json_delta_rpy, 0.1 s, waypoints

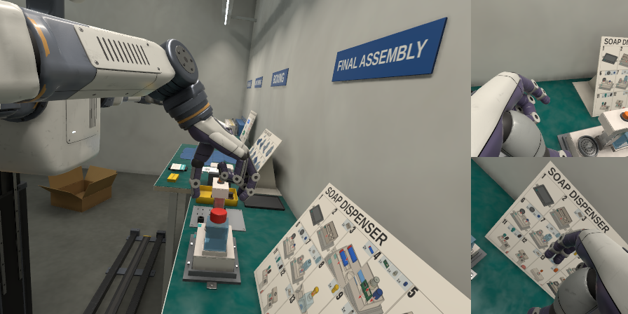R 462 -211 272, 0 0 -100, 98 18 0, 70, tips 15 4 124, 24 89 126, 6 89 126, -10 40 66, -21 39 60. L 464 206 265, 1 -74 -67, -100 -1 0, 47, tips 15 -4 124, 15 -89 126, 6 -44 74, -10 -40 66, -21 -39 60. Base. Camera 441 -680 447, 9 97 -22, 99 -6 12

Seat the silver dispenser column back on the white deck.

{"right": {"position": {"x": -0.3, "y": -0.8, "z": 0.5}, "rotation": {"roll": -0.1, "pitch": 0.0, "yaw": -0.1}, "thumb": {"thumb_x": 0.1, "thumb_y": 0.3, "thumb_z": 0.0}, "index": {"index_x": 0.0, "index_y": 0.2, "index_z": 0.0}, "middle": {"middle_x": -0.1, "middle_y": 0.6, "middle_z": 0.0}, "ring": {"ring_x": -0.1, "ring_y": 0.1, "ring_z": -0.7}, "little": {"little_x": -0.1, "little_y": 0.1, "little_z": 0.5}}, "left": {"position": {"x": -0.5, "y": 5.2, "z": 7.4}, "rotation": {"roll": -0.1, "pitch": 0.1, "yaw": -0.1}, "thumb": {"thumb_x": 0.1, "thumb_y": -0.3, "thumb_z": -0.1}, "index": {"index_x": 0.0, "index_y": -0.2, "index_z": 0.0}, "middle": {"middle_x": 0.0, "middle_y": 0.0, "middle_z": 0.1}, "ring": {"ring_x": -0.1, "ring_y": 0.0, "ring_z": -1.0}, "little": {"little_x": 0.3, "little_y": 0.1, "little_z": 0.1}}, "base": {"forward": 0.0, "left": -0.3, "turn_left": 0.0}}
